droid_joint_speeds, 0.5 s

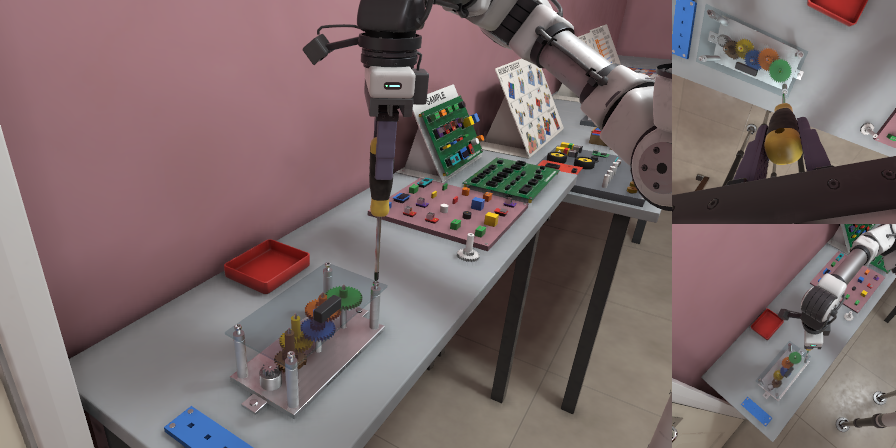R joints 14 112 -67 118 -61 98 -124, 470 296 1061, 1 1 -100, 82 -58 0, 31. Torso joints 590. Base. Camera 12 692 1275, 73 -52 -44, -58 -82 1

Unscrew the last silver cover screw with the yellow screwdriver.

[-0.01, 0.06, -0.04, -0.02, 0.03, -0.03, 2.15, 0.80, 0.002, 0.000, 0.000, 0.000]
